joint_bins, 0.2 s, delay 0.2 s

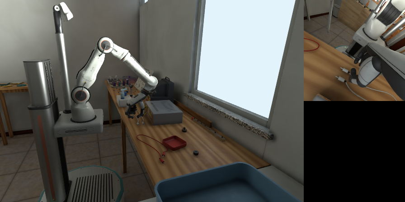R joints -5 23 112 -34 99 153, 419 -11 843, 0 -9 -100, -100 -8 1, 10, tips 24 44 155, 25 89 156, 9 62 105, -14 57 94, -30 55 85. Torso joints 462. Base. Camera 240 -1221 1358, 23 93 -30, 97 -24 2

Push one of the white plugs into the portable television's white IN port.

127 134 124 130 126 131 18 128 128 128 128 128 128 128 128 128 128 128 128 128 128 128 128 128 128 128
